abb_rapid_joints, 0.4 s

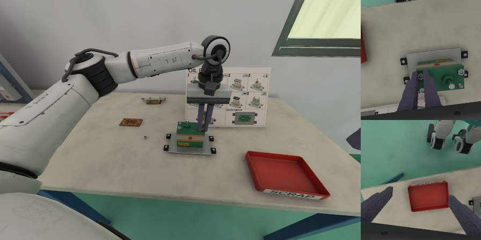R joints 145 47 -116 96 -52 103 -135, 400 -259 273, 0 1 -100, 0 100 1, 128. L joints 102 23 -87 83 -80 98 -98, 498 94 120, 0 0 -100, -36 93 -1, 12. Torso joints 297. Base. Head 24 38. Camera 149 35 428, 72 32 -62, 40 -92 0
T_ROB_R: MoveAbsJ [145.5,46.8,-116.3,96.2,-52.1,102.8,-134.9], vmax, fine, tool0;
T_ROB_R: g_MoveTo 128.0;
T_ROB_L: MoveAbsJ [101.5,23.3,-87.1,83.4,-80.3,98.2,-97.7], vmax, fine, tool0;
T_ROB_L: g_MoveTo 11.9;
Set_torso [297.2];
Set_base [0.0,0.0,0.0];
Set_head [23.7,38.3];

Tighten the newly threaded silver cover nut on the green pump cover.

T_ROB_R: MoveAbsJ [145.5,46.8,-116.3,96.3,-52.1,102.8,-134.8], vmax, fine, tool0;
T_ROB_L: MoveAbsJ [99.7,23.1,-84.3,83.3,-82.0,100.0,-143.7], vmax, fine, tool0;
T_ROB_L: g_MoveTo 26.9;
Set_base [-0.1,0.0,0.0];
Set_head [23.6,38.2];
